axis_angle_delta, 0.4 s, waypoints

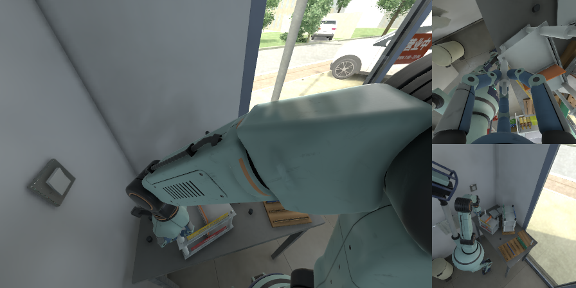R 243 245 253, 0 0 -100, 58 -81 0, 12, tips 0 -13 146, 13 7 147, -13 7 146. Base. Camera 52 184 747, 72 -24 -65, -31 -95 0

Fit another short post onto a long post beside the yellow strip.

position: 0.0 0.2 -0.4; rotation: 0.68 -0.48 -0.56 0.6; gripper: 0.0; thumb: 0.0 1.6 -0.8; index: -2.1 -1.2 -1.3; middle: 2.0 -1.1 -1.3
base: 0.0 0.0 0.0
